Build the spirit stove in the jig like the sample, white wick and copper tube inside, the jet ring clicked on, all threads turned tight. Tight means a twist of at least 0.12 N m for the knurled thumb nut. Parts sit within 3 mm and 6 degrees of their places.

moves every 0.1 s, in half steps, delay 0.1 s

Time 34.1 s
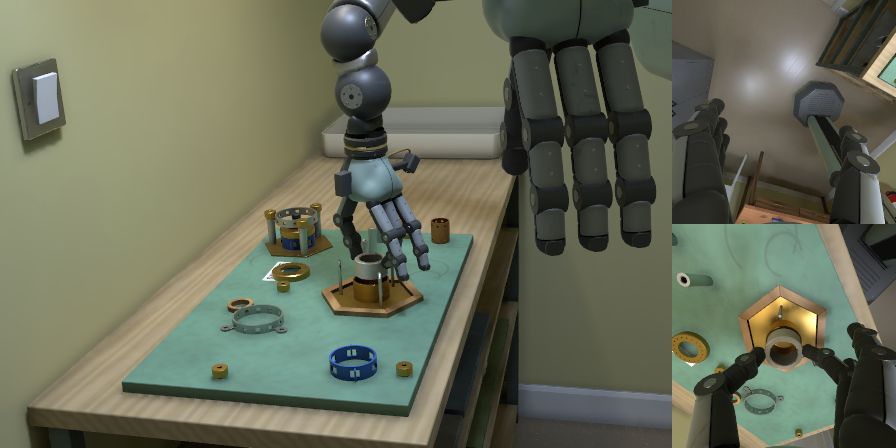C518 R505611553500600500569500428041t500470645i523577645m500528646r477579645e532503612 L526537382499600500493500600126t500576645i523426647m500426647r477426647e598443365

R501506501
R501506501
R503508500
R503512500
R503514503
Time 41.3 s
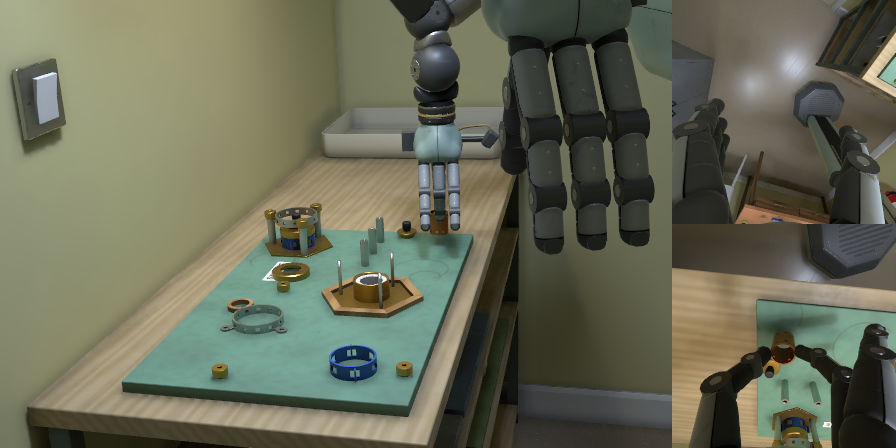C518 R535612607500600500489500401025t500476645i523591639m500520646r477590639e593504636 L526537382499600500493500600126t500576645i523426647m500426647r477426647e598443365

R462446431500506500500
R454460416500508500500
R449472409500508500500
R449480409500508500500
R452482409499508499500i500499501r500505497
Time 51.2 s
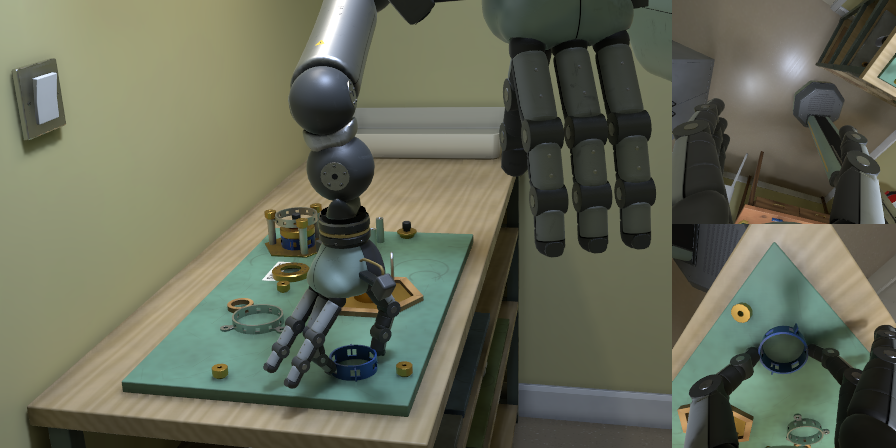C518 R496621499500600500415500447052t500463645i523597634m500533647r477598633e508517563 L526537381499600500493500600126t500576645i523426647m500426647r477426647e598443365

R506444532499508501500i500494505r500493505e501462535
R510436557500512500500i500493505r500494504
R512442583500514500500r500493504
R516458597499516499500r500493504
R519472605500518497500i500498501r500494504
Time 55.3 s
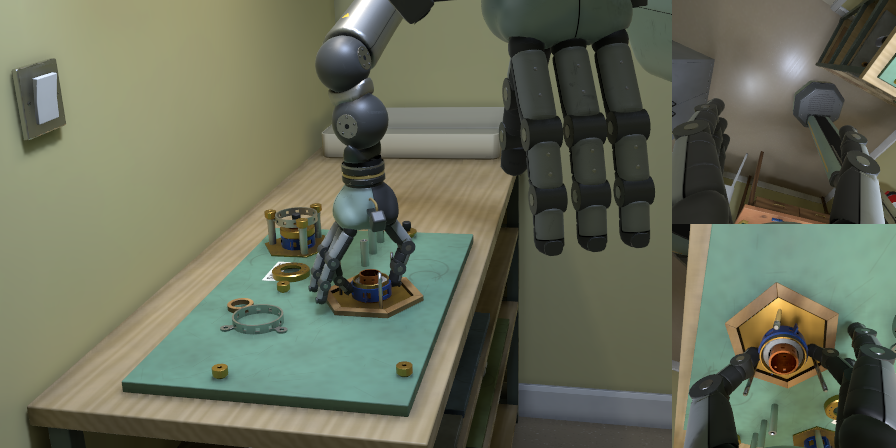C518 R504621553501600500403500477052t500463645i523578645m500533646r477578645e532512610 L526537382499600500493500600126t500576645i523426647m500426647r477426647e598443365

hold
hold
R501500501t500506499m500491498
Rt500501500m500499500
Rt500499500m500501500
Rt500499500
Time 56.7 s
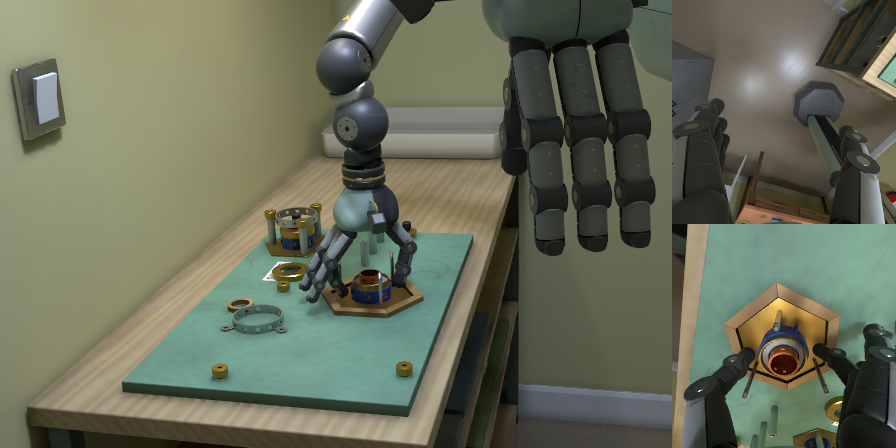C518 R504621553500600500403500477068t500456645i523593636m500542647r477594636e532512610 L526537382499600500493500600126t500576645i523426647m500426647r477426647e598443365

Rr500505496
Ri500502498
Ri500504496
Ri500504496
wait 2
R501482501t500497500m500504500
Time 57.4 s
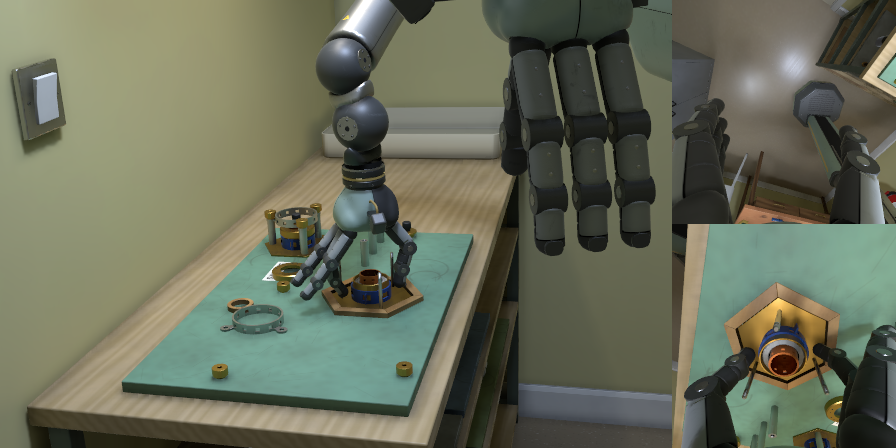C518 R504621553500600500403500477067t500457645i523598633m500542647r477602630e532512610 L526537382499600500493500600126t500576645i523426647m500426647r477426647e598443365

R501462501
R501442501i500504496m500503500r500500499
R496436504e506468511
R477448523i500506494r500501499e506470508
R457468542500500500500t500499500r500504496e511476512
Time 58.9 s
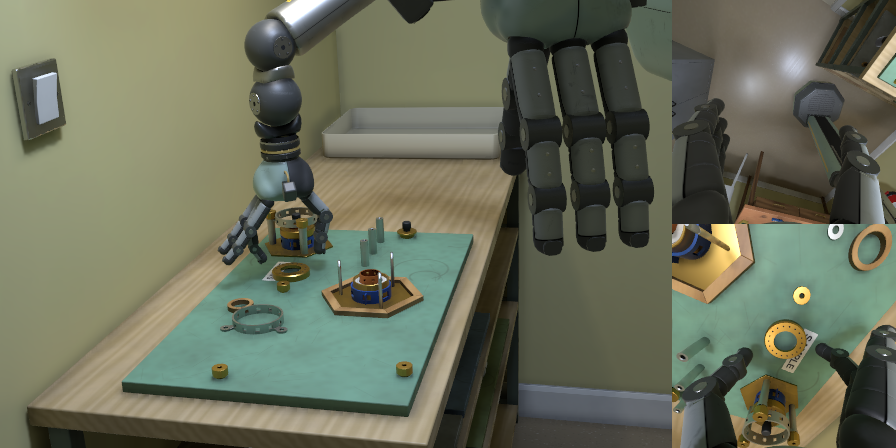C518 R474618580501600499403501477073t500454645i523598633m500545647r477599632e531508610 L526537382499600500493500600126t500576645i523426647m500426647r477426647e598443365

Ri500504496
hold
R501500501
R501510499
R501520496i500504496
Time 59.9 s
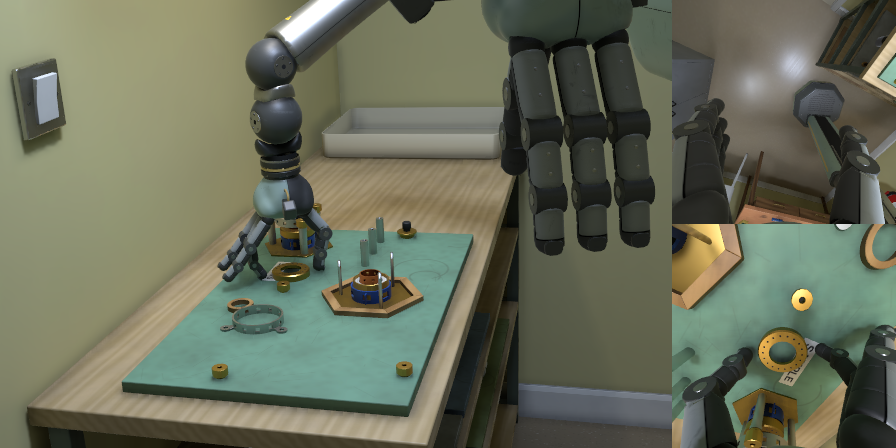C518 R474623580500600500403500477073t500454645i523598633m500544646r477599632e529511608 L526537382499600500493500600126t500576645i523426647m500426647r477426647e598443365

hold
Rt500501500i500505495m500498500
R503498500t500505500m500495500
Rt500508500m500491500
Rt500511500m500488500
Rt500511500m500488500
Rt500501500m500498500
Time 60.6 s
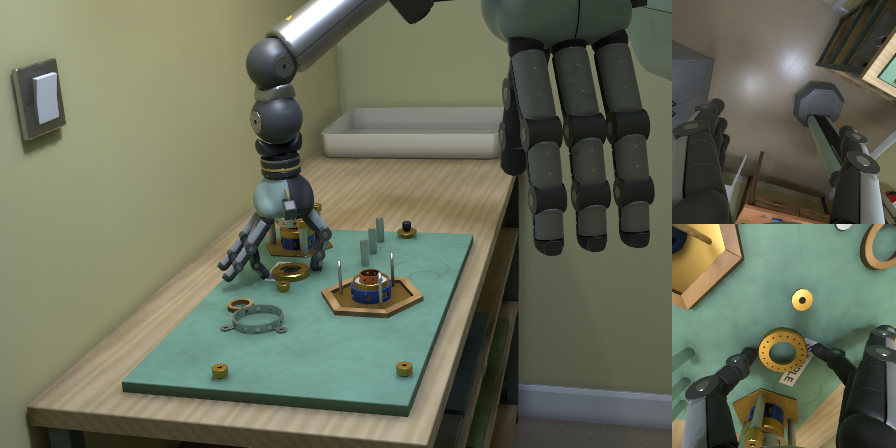C518 R474623580500600500403500477058t500461645i523598633m500537646r477599632e529511608 L526537382499600500493500600126t500576645i523426647m500426647r477426647e598443365

Rt500502499i500503497m500495499r500502498
Rt500505498i500500499m500490498r500498501
Ri500496503r500495504
Rt500509499i500495504m500488499r500494505
Ri500496503r500496503
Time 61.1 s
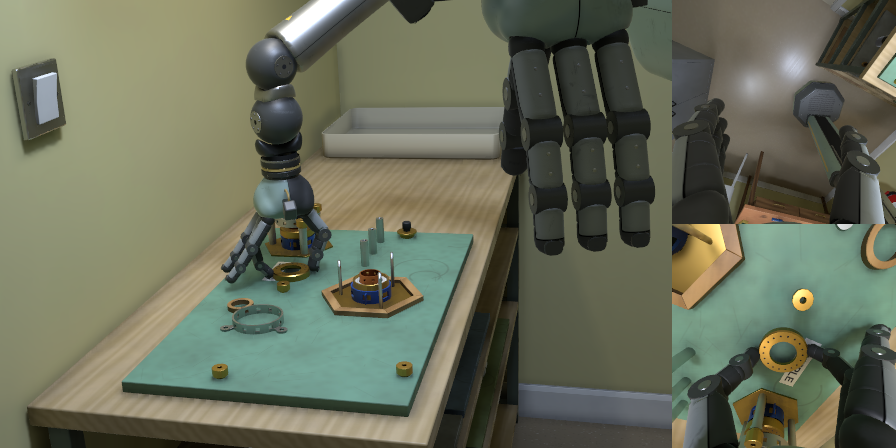C518 R474624580500600500403500477053t500463644i523593637m500534646r477594637e529511608 L526537382499600500493500600126t500576645i523426647m500426647r477426647e598443365

R501496501i500498501r500497502
R503482500i500498501m500489498
R507462495r500498501
R522442482i500496502r500497502
R538432467i500495503r500497502
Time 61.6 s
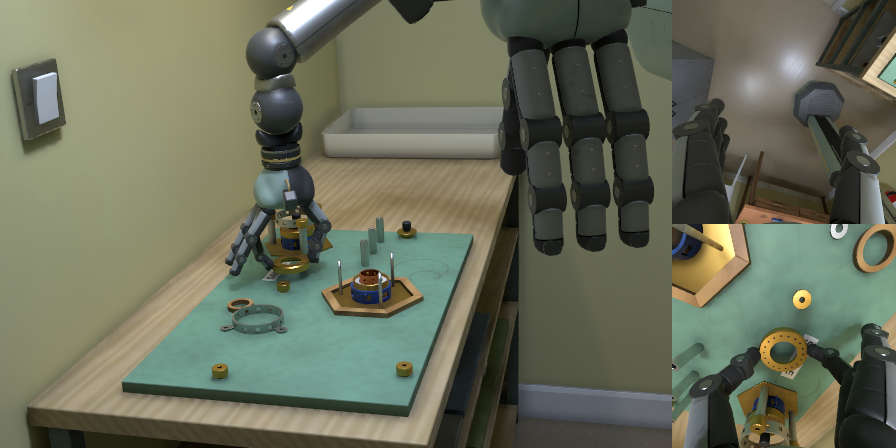C518 R475618579500600500403500477052t500464645i523589640m500534647r477589640e530509609 L526537382499600500493500600126t500576645i523426647m500426647r477426647e598443365

R555438453i500495503r500496502e514472518
R569452441i500495503r500498501e512476513
R574464435
R575474433i500498501r500497501
R574486435500498500500
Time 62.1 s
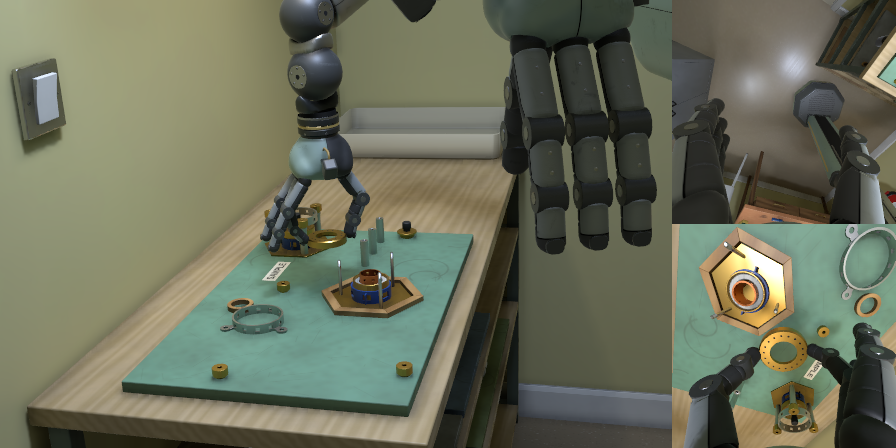C518 R491605564500600500403500477052t500464645i523582644m500534647r477586642e535503614 L526537382499600500493500600126t500576645i523426647m500426647r477426647e598443365

R569498441
R550520459i500499500m500488497r500496502
R528536477r500495502
R512540492
R504536498i500498501
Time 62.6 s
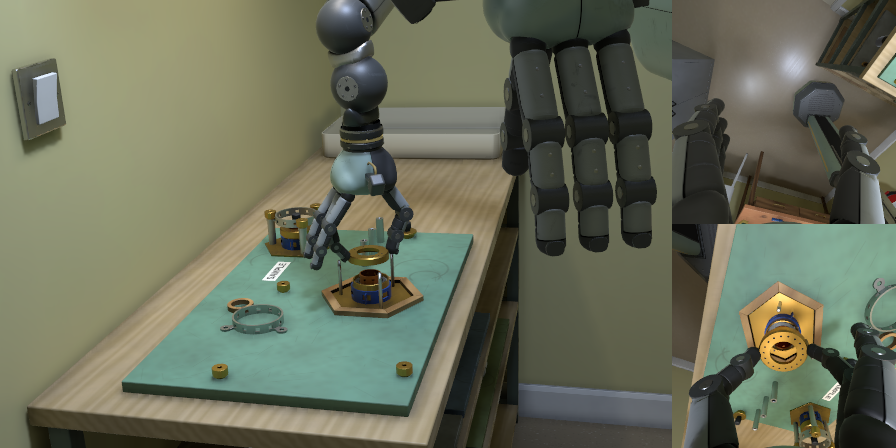C518 R504609553499600500403500476052t500464645i523581644m500533646r477579644e534506613 L526537382499600500493500600126t500576645i523426647m500426647r477426647e598443365

R503520500e494504495
hold
R501496501
hold
hold
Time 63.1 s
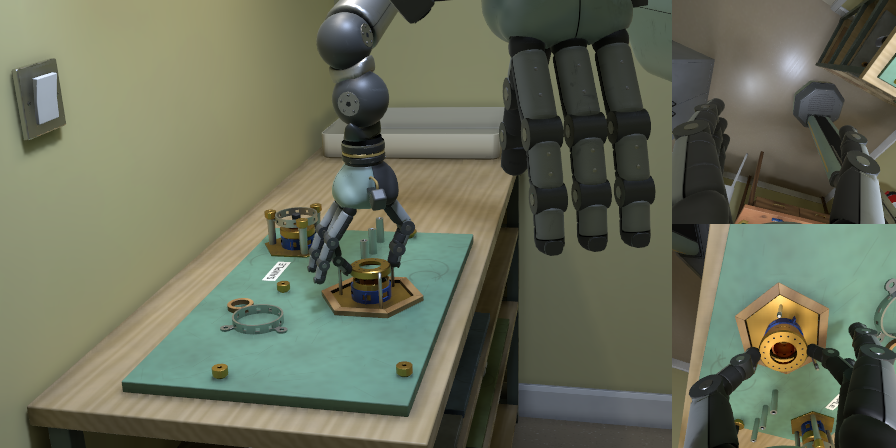C518 R504613553500600500403500476052t500464645i523579645m500533646r477577645e533507612 L526537382499600500493500600126t500576645i523426647m500426647r477426647e598443365

hold
R500504500501500499500
R501508499503500500500
R503508500503500500500
R503506500
R503504500
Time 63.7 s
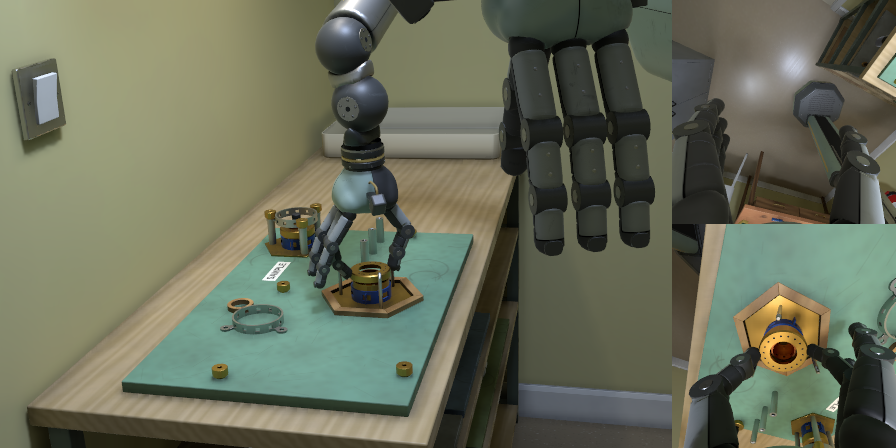C518 R504615553500600502403501476052t500464645i523579645m500533646r477577645e531508610 L526537382499600500493500600126t500576645i523426647m500426647r477426647e598443365

R501502501
R501502501
R503502500
R504502498
R503502500
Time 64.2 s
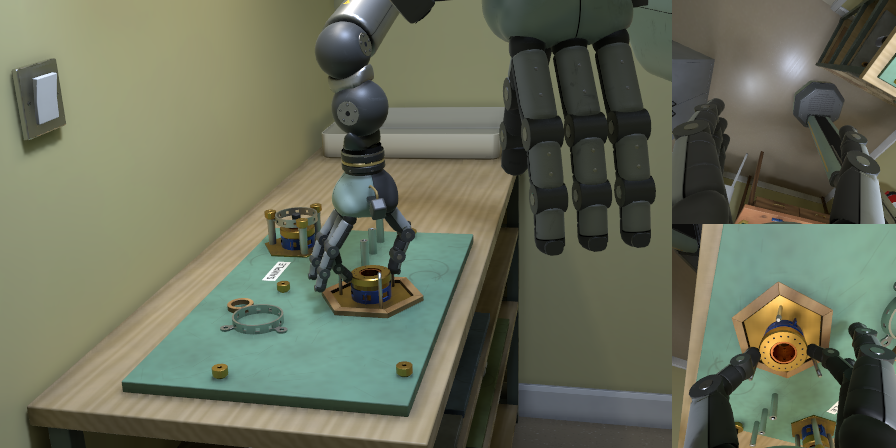C518 R504616553500600502403501476052t500464645i523579645m500533646r477577645e531509610 L526537382499600500493500600126t500576645i523426647m500426647r477426647e598443365

R503502500
hold
hold
R501498501
hold
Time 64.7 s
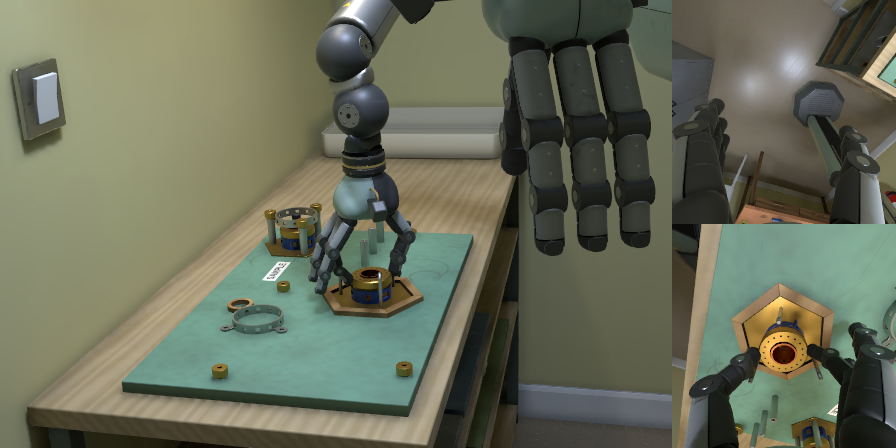C518 R504617552500600502403501476052t500464645i523579645m500533646r477577645e531509610 L526537382499600500493500600126t500576645i523426647m500426647r477426647e598443365

hold
R501500501t500518496i500503498m500474492r500505498
R501502501t500532490i500505497m500455480r500506497
R503504500t500542482i500503498m500444467r500504498
R503504500i500499500r500499500
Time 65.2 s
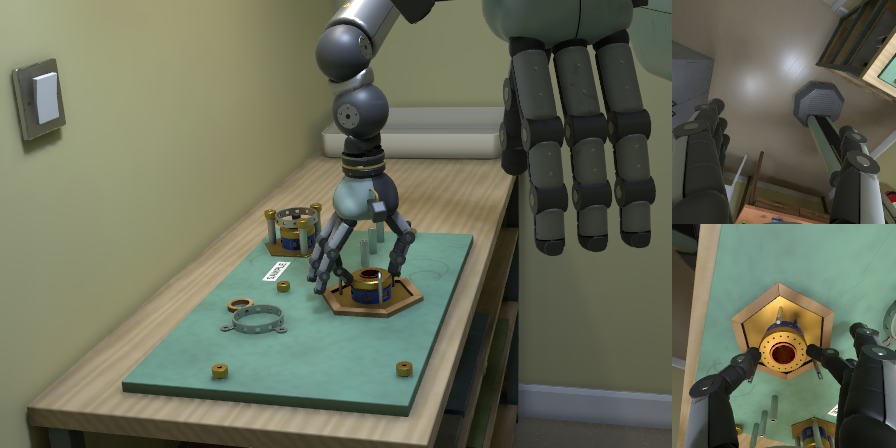C518 R504617553500600502403501476050t500465645i523582643m500532646r477581643e531509610 L526537382499600500493500600126t500576645i523426647m500426647r477426647e598443365

R501506501t500542482i500497502m500444467r500497502
R501508501i500497502m500443467r500497502
R501512501i500497501
R501516501
R501518501
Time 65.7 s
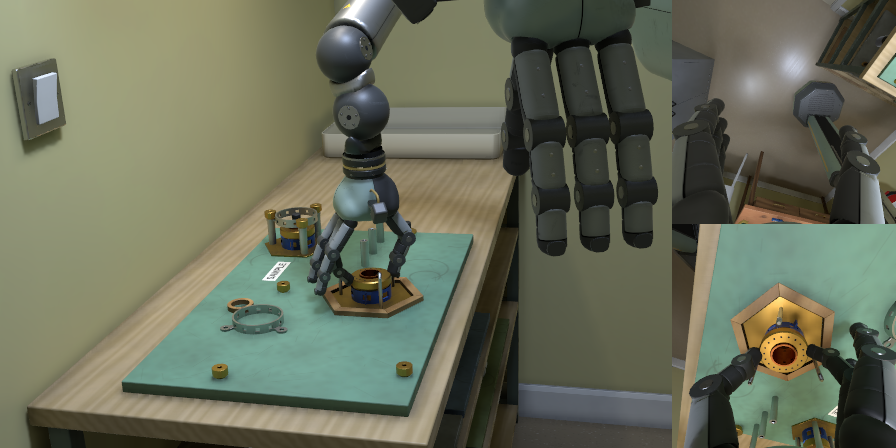C518 R504617552500600502403500476049t500466644i523579645m500533645r477579645e531510610 L526537382499600500493500600126t500576645i523426647m500426647r477426647e598443365

R501522501
R501526501
R503530503
R503530503
R503532503
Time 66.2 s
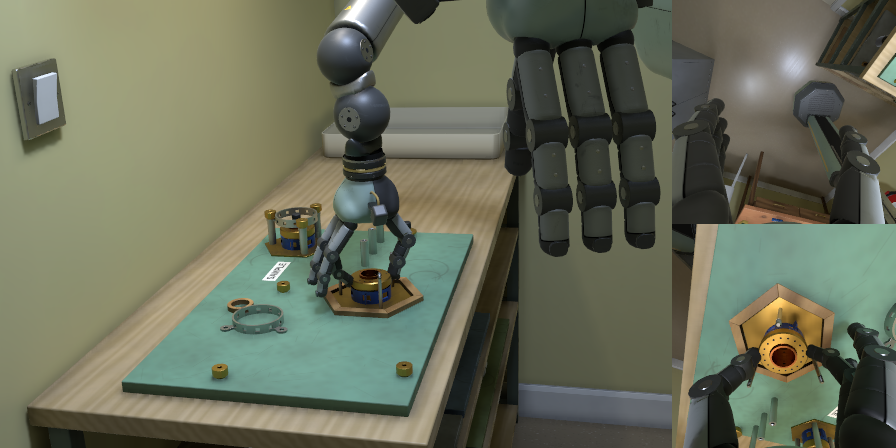C518 R504618552499600502403500476049t500465644i523578645m500532645r477579645e531510609 L527537381499600500493499600126t500576645i523426647m500426647r477426647e597443365

Rm500445469r500499500
hold
hold
R504520504t500538486i500499501m500450476r500499500
R504510504t500532490i500498501m500457483r500498501
R504506504t500526494i500497502m500465489r500497501
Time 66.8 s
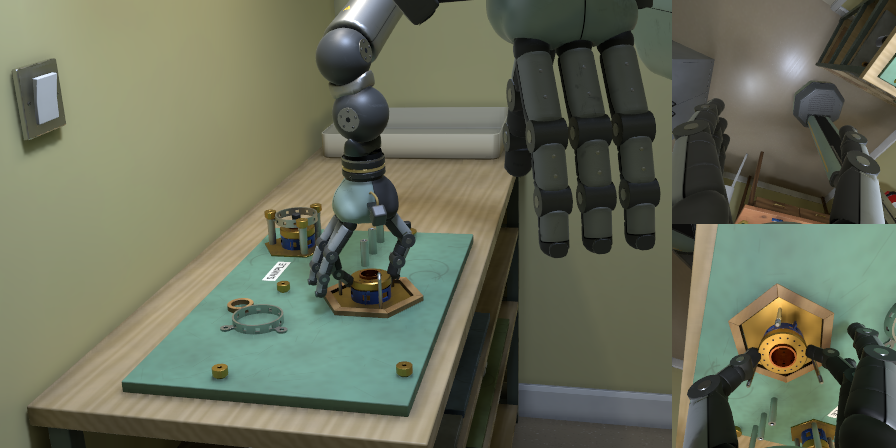C518 R504618552500600502403500476049t500464644i523577645m500531644r477577645e531510609 L526537381499600500493499600126t500576645i523426647m500426647r477426647e597443365

R503502503t500520497i500498501m500473494r500498501
R504500501t500514498i500495502m500482497r500495502
R504500501t500510499i500497501m500487498r500498501
R504498501i500500499r500501500
R503496503i500503499
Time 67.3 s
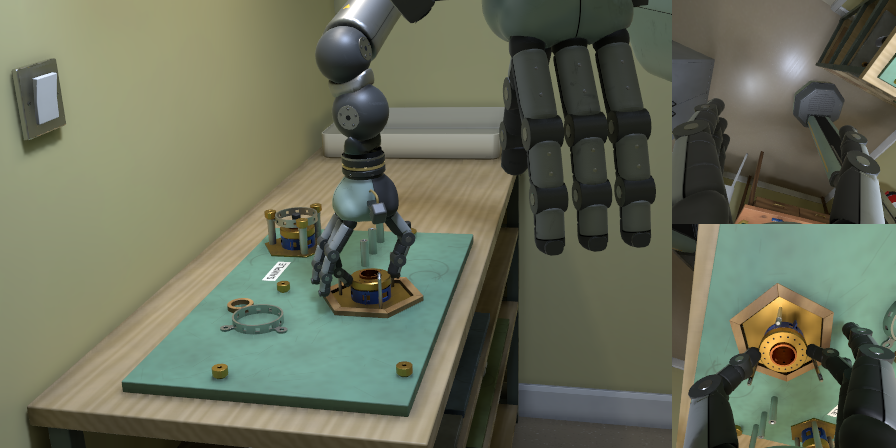C518 R504617552500600501403500476051t500464645i523573647m500533646r477573647e531510610 L526537382499600500493500600126t500576645i523426647m500426647r477426647e598443365

R501494501
R503494500i500503499r500502499
hold
hold
hold
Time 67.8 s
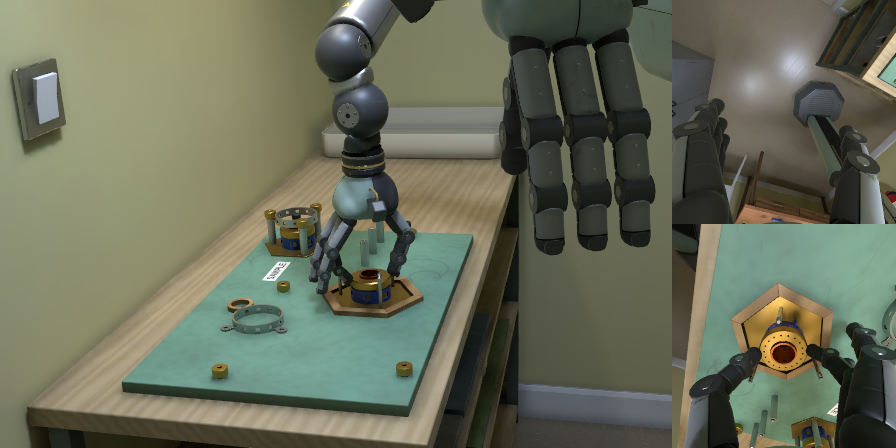C518 R504616552500600502403501476051t500465645i523576645m500533646r477576646e531510610 L526537382499600500493500600126t500576645i523426647m500426647r477426647e598443365

hold
Rt500505499i500502499m500489498r500502499
Ri500506497m500490498r500506497
Rt500502500i500503499m500495499r500503499
Rt500501500i500498501m500499500r500498501
R503502503t500499500m500501500
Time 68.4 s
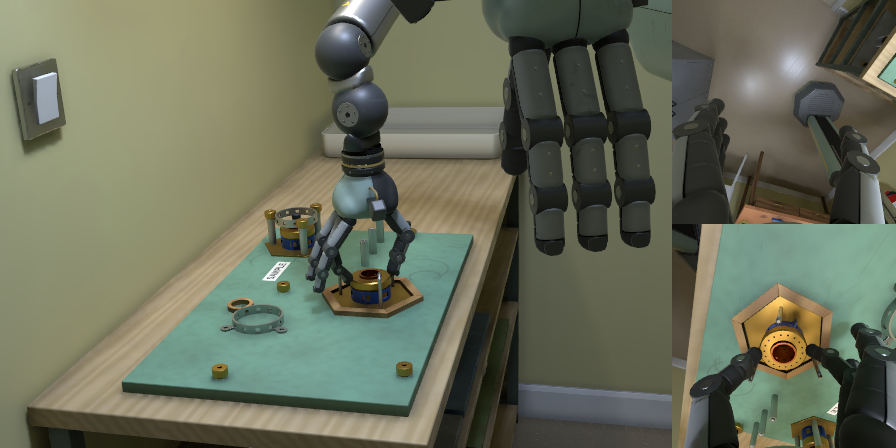C518 R504616552500600502403501476051t500465645i523581644m500533646r477581644e531510610 L526537382499600500493500600126t500576645i523426647m500426647r477426647e598443365

hold
Rt500499500m500501500
Rt500498500i500501499m500501500r500501499
Rt500494500i500503499m500505500r500503499
Rt500491500i500514493m500508500r500513493
Rt500491500i500517491m500507500r500517491
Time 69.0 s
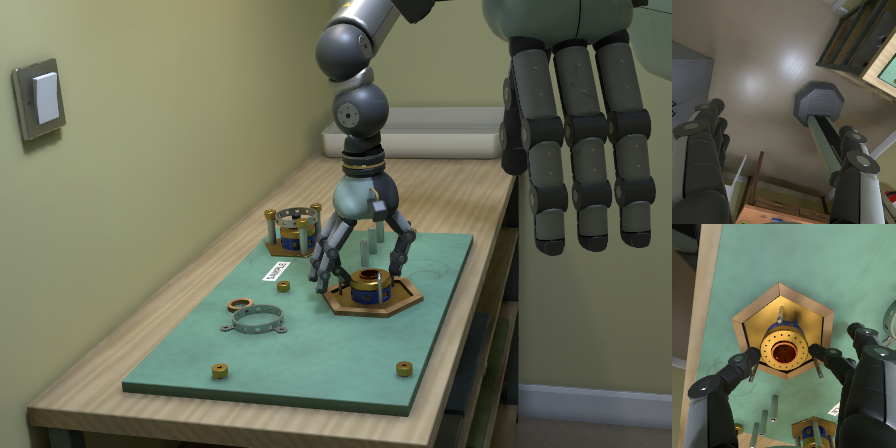C518 R504617553500600502403501476058t500462645i523579644m500538646r477579645e531510610 L526537382499600500493500600126t500576645i523426647m500426647r477426647e598443365

Rt500496500m500503500r500516490
Ri500513491r500513491
Ri500510492r500510492
hold
hold
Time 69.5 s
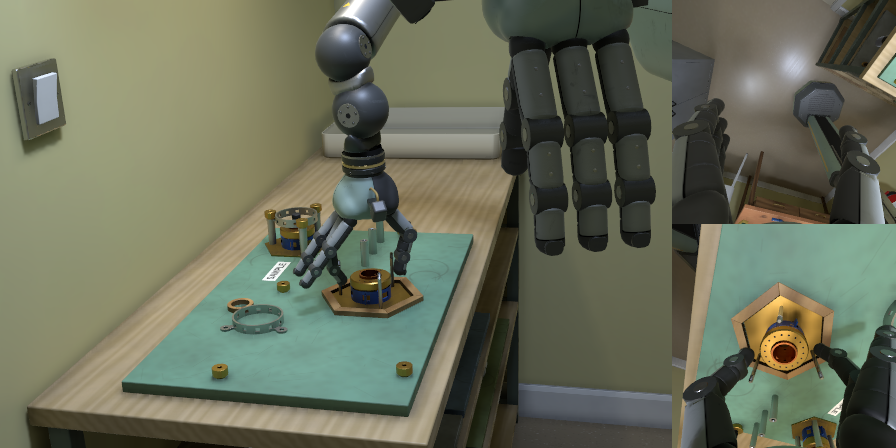C518 R504617553500600502403501476069t500456645i523600632m500542646r477600632e531510610 L526537382499600500493500600126t500576645i523426647m500426647r477426647e598443365

Ri500504496
Ri500504496r500501499
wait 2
R503480500
R503460503e502476504
R507452517500492500500
R511456539500480500500
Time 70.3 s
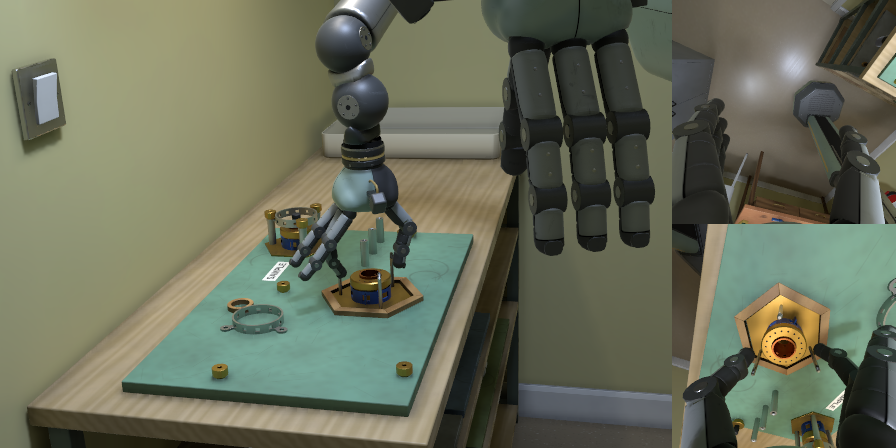C518 R504613553500600502403501476068t500456645i523599632m500542646r477602629e532507611 L526537382499600500493500600126t500576645i523426647m500426647r477426647e598443365

R521468570500466500500
R528482595499454499500
R532494606499444499500
R532500609499436499500
R532502606499432499500
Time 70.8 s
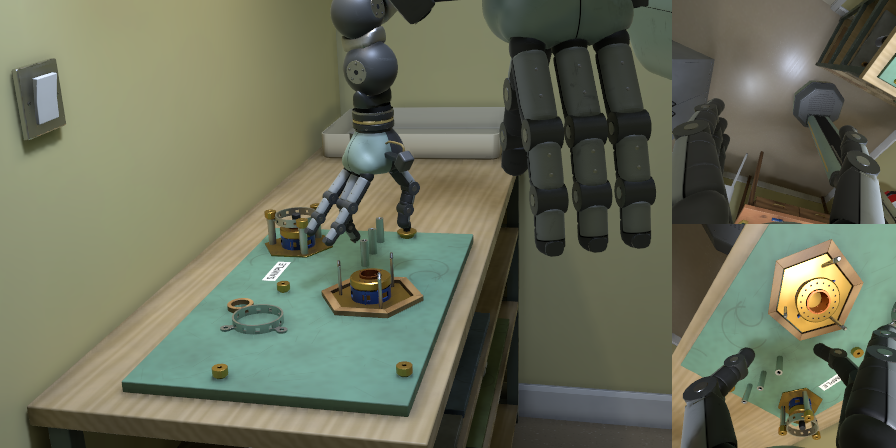C518 R510606572500600501417500444068t500456645i523599632m500542646r477602629e550503624 L526537382499600500493500600126t500576645i523426647m500426647r477426647e598443364

R532504606499430499500
R532506606500432500500
R532508603500438500500
R528516597500446500500
R526526588500454500500
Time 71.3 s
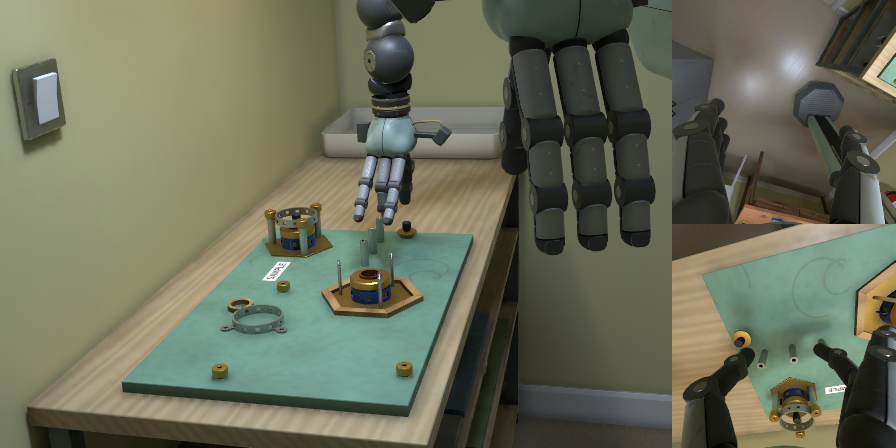C518 R517607601500600500465500406068t500456645i523599632m500542646r477602629e575502634 L526537382499600500493500600126t500576645i523426647m500426647r477426647e598443365

R518530558500470500500
R509528529500484500500
R505518510501492501500
hold
hold
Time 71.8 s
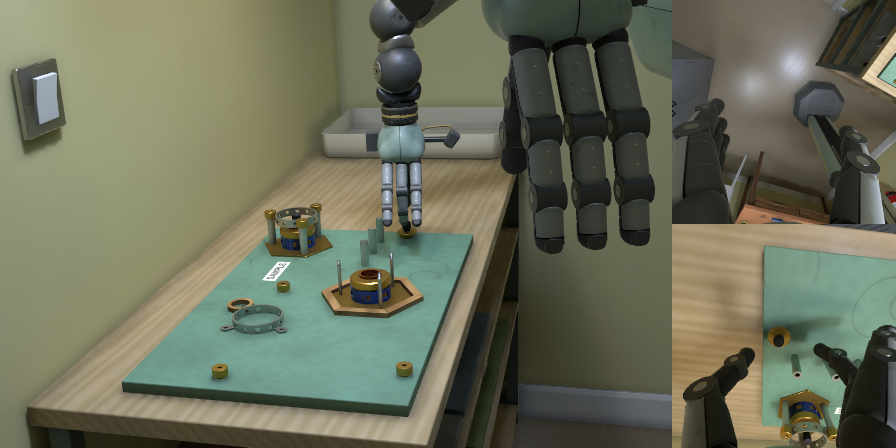C518 R521614615500600499489499401068t500456645i523599632m500542647r477602629e581503635 L526537382499600500493500600126t500576645i523426647m500426647r477426647e597443365

hold
hold
hold
R503506503t500504500i500504497m500496500
R506512505t500507500m500493500
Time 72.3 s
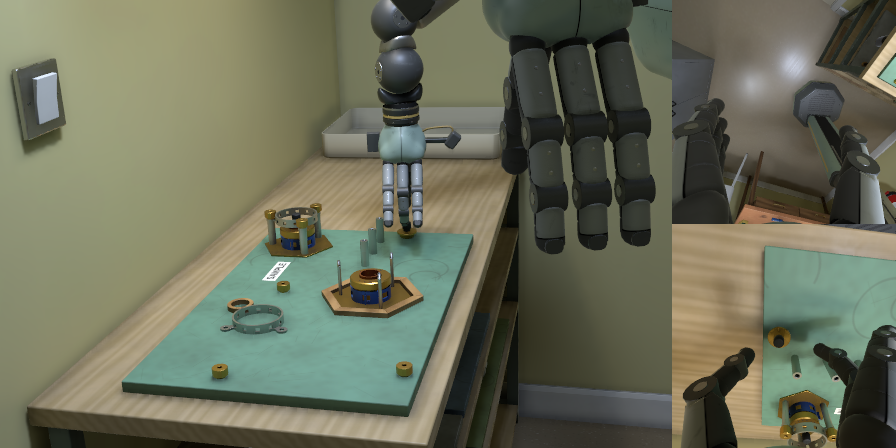C518 R521615615499600500489500401067t500457645i523599632m500542647r477602629e581503635 L526537382499600500493500600126t500576645i523426647m500426647r477426647e597443365

R507516507t500510500m500490500
R506516505t500512500m500489500
R504516504t500512500m500488500
R504514501t500511500m500489500
Rt500503500i500499501m500495499r500499501
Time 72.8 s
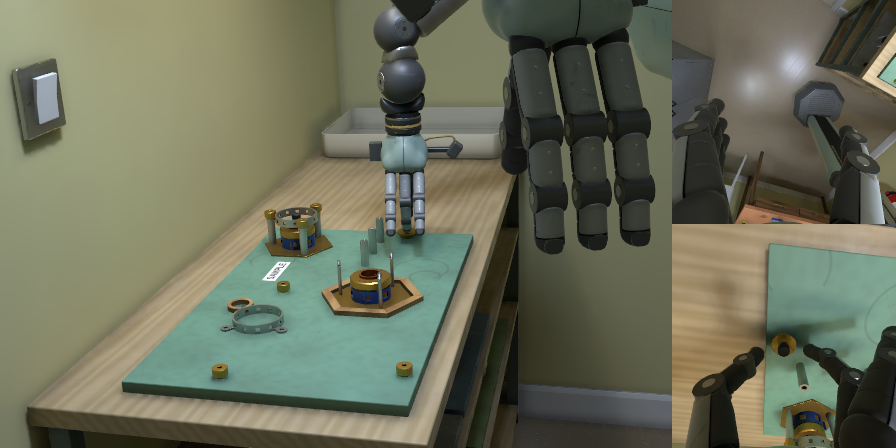C518 R522619616500600500489500401042t500469645i523603629m500529647r477602629e580503635 L526537382499600500493500600126t500576645i523426647m500426647r477426647e598443365

Ri500500499m500499500r500501500
Rt500502500i500500499m500498500
Ri500500499
Rt500506499i500498502m500492498r500498502
Rt500502500i500501500m500498500r500500499
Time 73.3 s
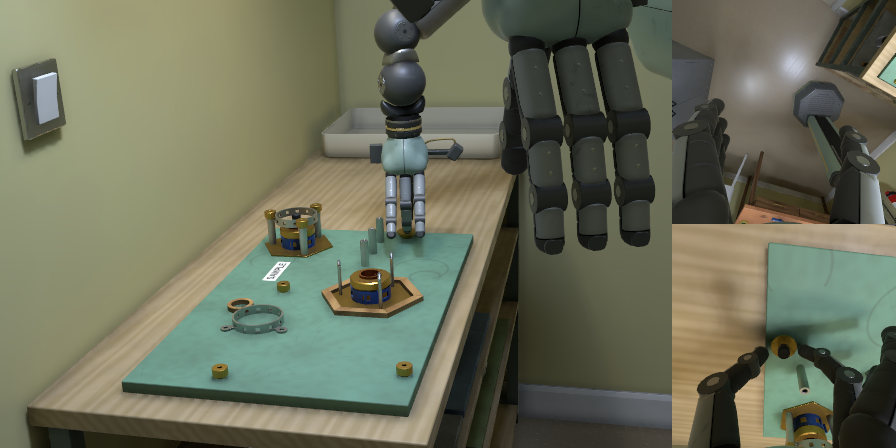C518 R522620616499600500489500401033t500473645i523602629m500523646r477602630e580503635 L526537382499600500493500600126t500576645i523426647m500426647r477426647e598443365

R501500499t500505500m500496500
R501502499m500497501
Rt500504500
Rt500504500m500496500
Rt500504500m500495500
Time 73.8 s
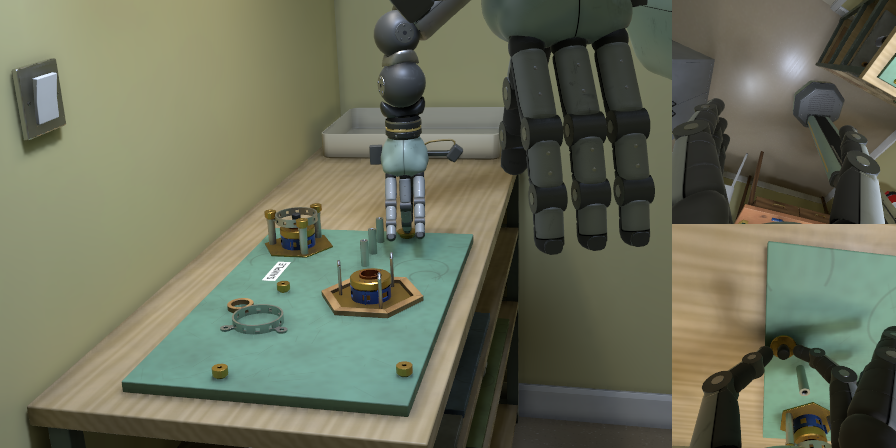C518 R522620616499600500489500401022t500478645i523603629m500518646r477598633e579503635 L526537382499600500493500600126t500576645i523426647m500426647r477426647e598443365

Rt500504500
Rt500504500m500496500
Rt500504500m500495500
Rt500504500
Rt500501500m500499500
Rt500504498i500499501m500493497r500503497
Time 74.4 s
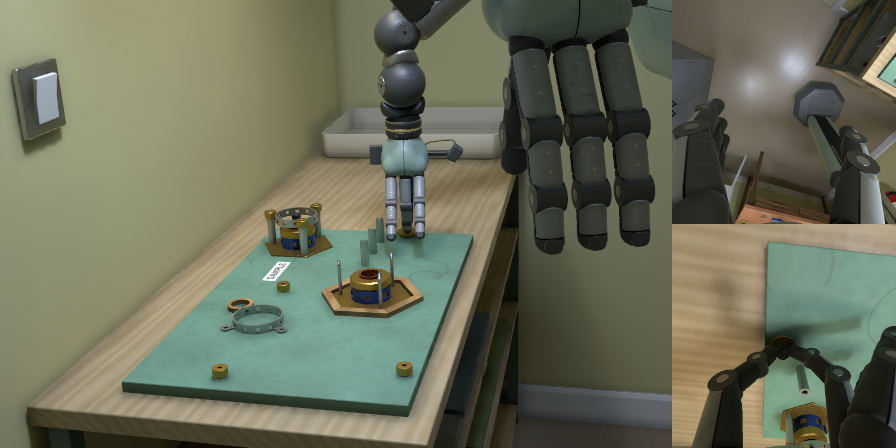C518 R522620616499600500489500401011t500483645i523603629m500513647r477598633e579503635 L526537382499600500493500600126t500576645i523426647m500426647r477426647e598443365

R501496499t500508497i500495504m500487494r500499500
R501482499t500510496i500493506m500484493r500497503
R498462493500502500500i500493506m500485493r500495504
R494446471t500510496i500494505m500485493r500496503
R487438446500504500500i500494505r500496503
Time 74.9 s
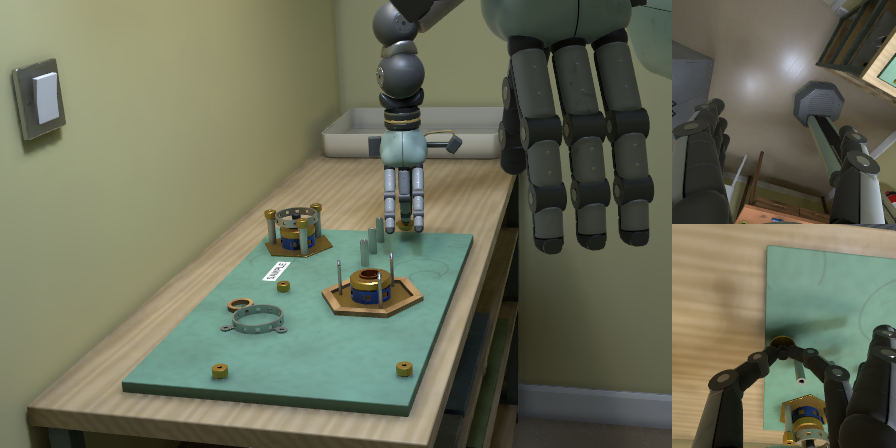C518 R521613614499600500488500401009t500484644i523596635m500511646r477593637e581503635 L526537382499600500493500600126t500576645i523426647m500426647r477426647e598443365

R480446423501506499500i500494505r500496502
R475460411500508497500
R472472403500508500500e428496487
R471480400500508500500i500499501r500495503e418492481
R473484401500508500500r500493504e410492471
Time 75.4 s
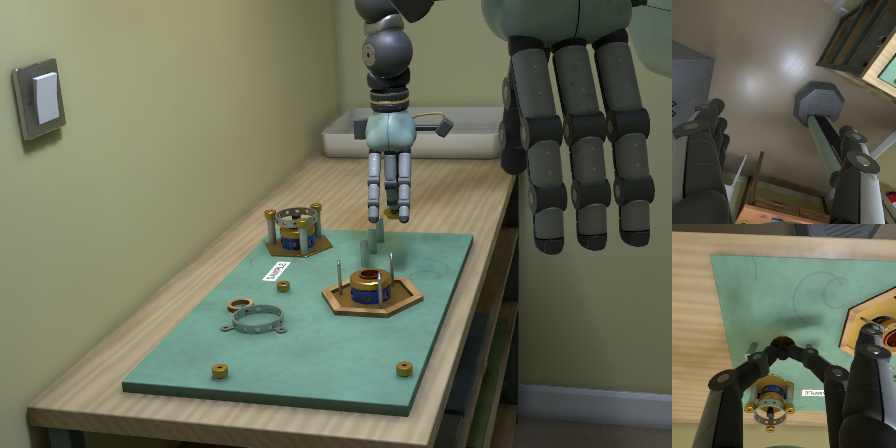C518 R515604593500600500483500402009t500484644i523588640m500511646r477589640e571502633 L526537382499600500493500600126t500576645i523426647m500426647r477426647e597442365

R473484401500508500500
R474484400499508499500
R474488400499508499500r500497501
R473494401499508501500
R475502408499506501500r500497501e417496443
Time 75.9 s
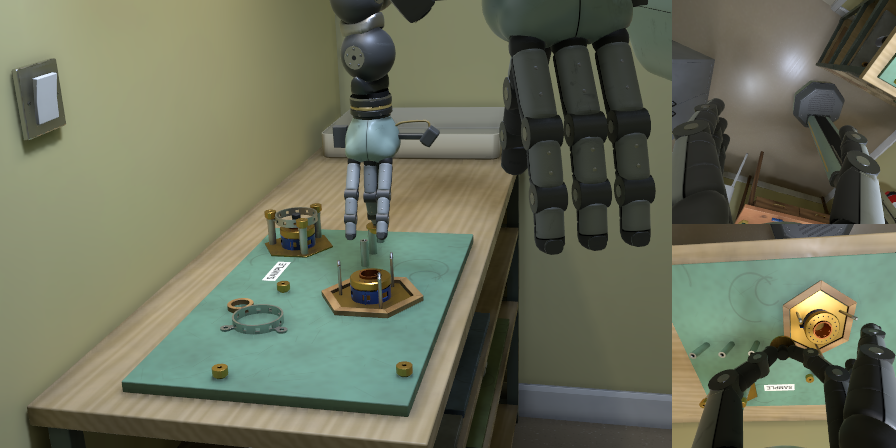C518 R508600566500600500475500403009t500484644i523589640m500511646r477581644e547501623 L526537382499600500493500600126t500576645i523426647m500426647r477426647e598443365

R483518432500504500500e436506449
R489532458e457518461
R499538483e481518483
R501534499
R501516501
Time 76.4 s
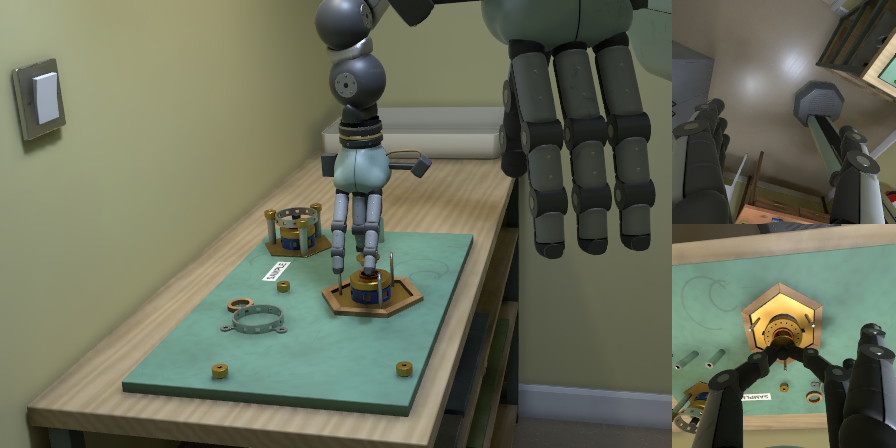C518 R504607552500600500473500404009t500484644i523589640m500511646r477579644e533503612 L526537381499600500493500600126t500576645i523426647m500426647r477426647e598443365

R503504503
hold
hold
R501500499
R501502499
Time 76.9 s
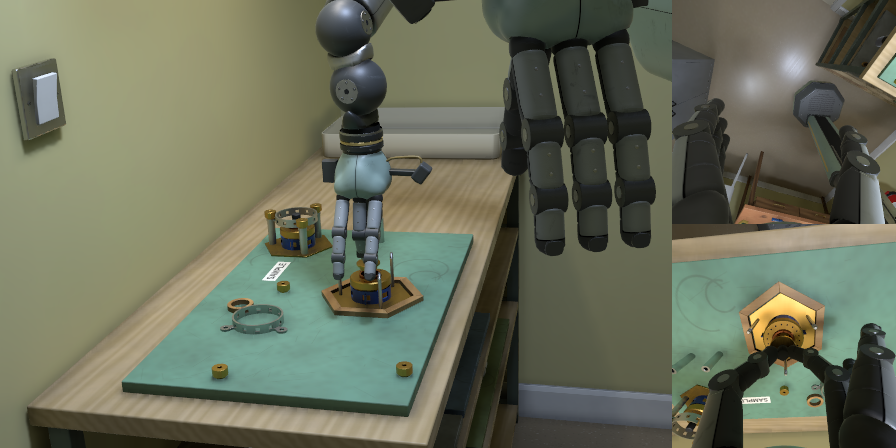C518 R504609553500600500473500404009t500484644i523589640m500511646r477579644e532504612 L526537382499600500493500600126t500576645i523426647m500426647r477426647e598443365

R503502500
R503504500
R503506500
R501506501
R501506501
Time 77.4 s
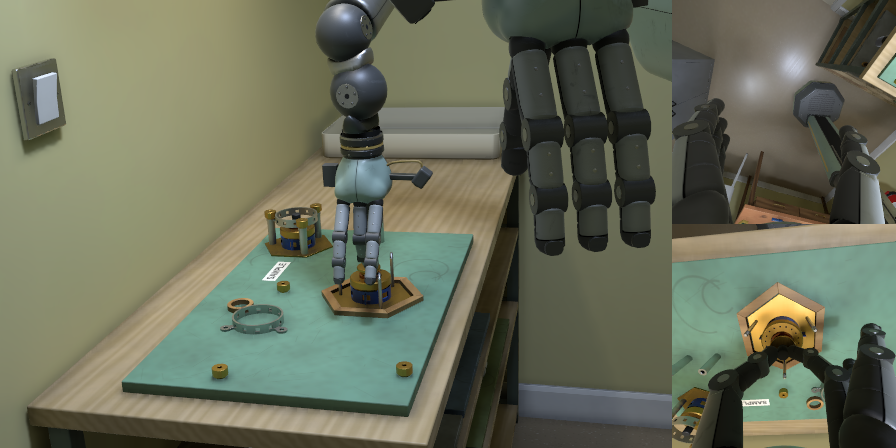C518 R504611552500600500473500404009t500484644i523589640m500511646r477579644e532505611 L526537382499600500493500600126t500576645i523426647m500426647r477426647e598443365

R501508501
hold
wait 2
R501502501t500515494m500478489
R501506501t500519491m500472484
R501510501t500520491m500471484
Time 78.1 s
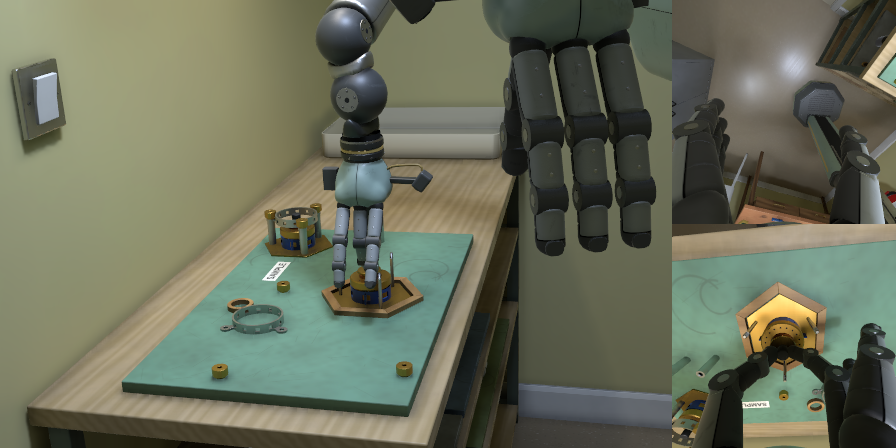C518 R504612552500600500473500404009t500485644i523589640m500511646r477579644e532506611 L526537382499600500493500600126t500576645i523426647m500426647r477426647e598443365

R501512501
R501514501r500499501
R501518501
R501522501
R501524501
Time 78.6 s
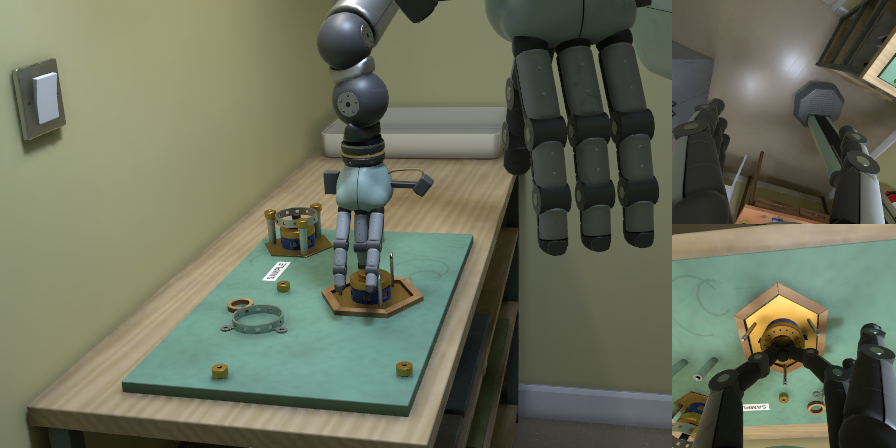C518 R504613552500600500473500404007t500485644i523589640m500510645r477579645e532507611 L526537382499600500493500600126t500576645i523426647m500426647r477426647e598443365

R501526501
hold
R501518501
R500510503
R500502503
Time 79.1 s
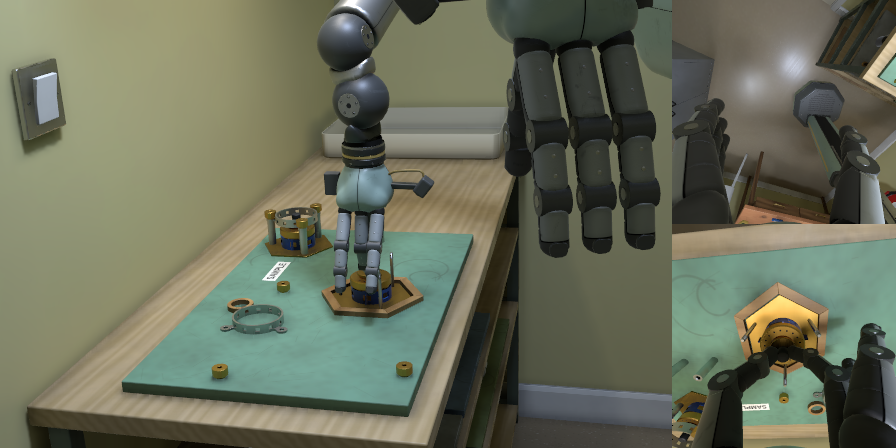C518 R504613552500600501473501404007t500485643i523589640m500510645r477578645e531507610 L526537381499600501493499600126t500576645i523426647m500426647r477426647e597443365

R501496501
R501496501
hold
hold
hold
